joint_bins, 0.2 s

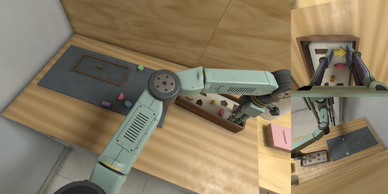R joints 5 100 90 69 80 94 25, 705 -403 61, -1 0 -100, -99 16 1, 39. Torso joints 617. Base. Camera 321 -78 660, 48 12 -87, 33 -94 5

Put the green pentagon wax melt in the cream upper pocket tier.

128 131 126 127 126 131 129 84 128 128 128 128
